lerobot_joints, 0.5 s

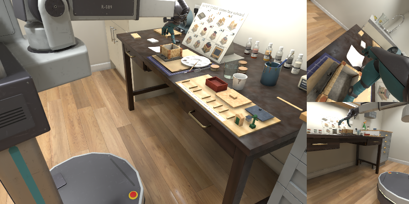R joints -5 81 213 39 -68 -77, 755 183 867, 1 5 -100, 31 95 5, 93, tips 14 -32 108, 21 125 104, 4 125 109, -12 125 106, -30 118 84. Torso joints 667. Base. Camera -150 -777 1267, 53 65 -54, 77 -64 -2
{"j1.pos": -5.2, "j2.pos": 81.2, "j3.pos": 213.2, "j4.pos": 39.4, "j5.pos": -68.4, "j6.pos": -77.5, "grip.pos": 100, "thumb_x.pos": 14.5, "thumb_y.pos": -31.8, "thumb_z.pos": 108.4, "index_x.pos": 21.1, "index_y.pos": 124.5, "index_z.pos": 104.3, "middle_x.pos": 4.0, "middle_y.pos": 125.3, "middle_z.pos": 109.0, "ring_x.pos": -12.5, "ring_y.pos": 125.4, "ring_z.pos": 105.8, "little_x.pos": -29.9, "little_y.pos": 118.1, "little_z.pos": 84.3, "t1.pos": 667.2, "forward.pos": 0.0, "left.pos": 0.0, "turn_left.pos": 0.0}

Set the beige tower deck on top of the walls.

{"j1.pos": 3.4, "j2.pos": 82.8, "j3.pos": 152.9, "j4.pos": 36.6, "j5.pos": -66.0, "j6.pos": -69.0, "grip.pos": 100, "thumb_x.pos": 15.1, "thumb_y.pos": -20.5, "thumb_z.pos": 116.6, "index_x.pos": 21.2, "index_y.pos": 117.0, "index_z.pos": 109.6, "middle_x.pos": 4.0, "middle_y.pos": 119.6, "middle_z.pos": 112.3, "ring_x.pos": -12.5, "ring_y.pos": 120.0, "ring_z.pos": 109.7, "little_x.pos": -29.0, "little_y.pos": 116.0, "little_z.pos": 87.3, "t1.pos": 667.2, "forward.pos": 0.1, "left.pos": 0.2, "turn_left.pos": 0.0}
